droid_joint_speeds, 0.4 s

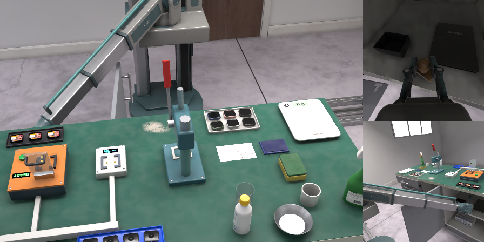R joints 44 71 224 228 66 -56 -93, 859 -541 507, 83 25 -50, 29 -96 0, 29. Torso joints 432. Base. Camera 2069 -153 1832, -76 9 -64, 13 99 -2

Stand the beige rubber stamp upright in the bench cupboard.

[0.00, 0.00, -0.001, -0.001, 0.00, 0.00, 0.00, 0.44, 0.000, 0.000, 0.000, 0.000]
